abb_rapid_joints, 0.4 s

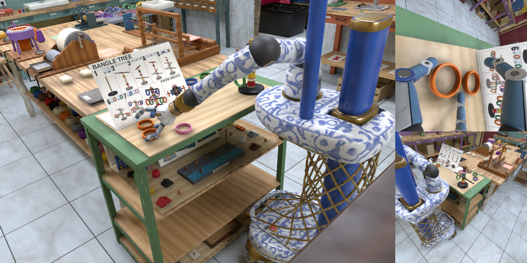R joints -105 69 -53 103 -11 -15 132, 419 535 903, 68 46 -58, 72 -56 41, 100, tips 0 -58 147, 50 29 147, -50 29 147. Torso joints 578. Base. Camera -625 1105 1560, 67 -53 -51, -65 -75 -7
MoveAbsJ [-104.6,68.7,-53.4,102.7,-10.9,-15.3,132.4], vmax, fine, tool0;
g_MoveTo 99.8;
Set_thumb [0.0,-58.4,146.6];
Set_index [49.9,28.6,146.9];
Set_middle [-50.1,28.8,146.6];
Set_torso [578.0];
Set_base [0.0,0.0,0.0];

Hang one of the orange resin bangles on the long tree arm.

MoveAbsJ [-104.6,70.0,-53.2,102.3,-9.8,-15.8,132.4], vmax, fine, tool0;
g_MoveTo 100.4;
Set_thumb [0.0,-58.3,146.6];
Set_index [50.9,28.4,146.8];
Set_middle [-50.8,28.4,146.5];
Set_base [0.0,-0.1,0.0];
